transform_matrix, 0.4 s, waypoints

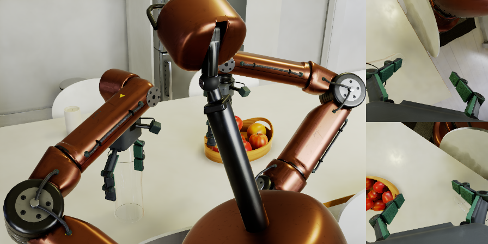R 371 -451 975, 0 0 -100, 0 100 0, 138. L 504 -85 981, 0 0 -100, 0 100 0, 138. Camera 5 773 1618, 34 -84 -43, -93 -37 0
right matrix: -1.000 -0.001 0.005 0.371 -0.001 1.000 0.001 -0.451 -0.005 0.001 -1.000 0.975; gripper: 0.138
left matrix: -1.000 -0.001 -0.002 0.504 -0.001 1.000 0.001 -0.085 0.002 0.001 -1.000 0.981; gripper: 0.138

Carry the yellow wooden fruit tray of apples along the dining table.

right matrix: -1.000 0.008 0.011 0.372 0.008 1.000 -0.004 -0.461 -0.011 -0.004 -1.000 0.977; gripper: 0.098
left matrix: -1.000 -0.027 0.005 0.500 -0.027 0.999 -0.036 -0.098 -0.004 -0.036 -0.999 0.983; gripper: 0.098
